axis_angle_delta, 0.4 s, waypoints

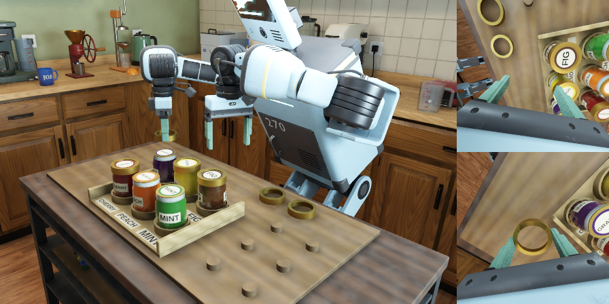R 492 -143 129, 0 0 -100, 46 89 0, 71. L 452 136 177, 0 0 -100, 96 -27 0, 90. Base. Camera 1000 888 516, -55 -75 -37, -81 58 1

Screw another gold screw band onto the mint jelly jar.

right position: 4.7 8.7 3.1; rotation: 0.00 -0.01 1.00 48.8; gripper: 6.0
left position: -5.8 8.6 -2.6; rotation: -0.01 0.07 1.00 7.0
base: 0.0 0.0 0.0
